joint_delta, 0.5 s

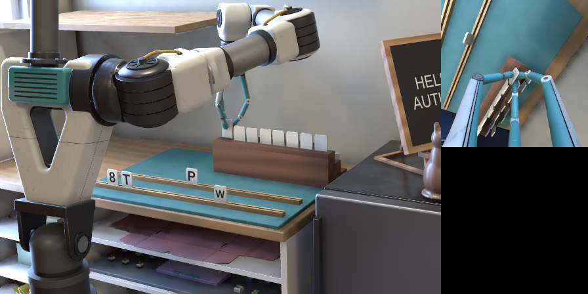R joints 110 27 -99 70 -76 83 -134, 683 -42 142, 5 13 -99, 100 -7 4, 0, tips 0 -7 199, 3 4 199, -5 4 198. Torso joints 232. Base. Camera -1032 -937 615, 85 46 -27, 46 -89 -5

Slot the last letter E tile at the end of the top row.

R489502498505493488502514t500515494i484488492m516490492 B500500500
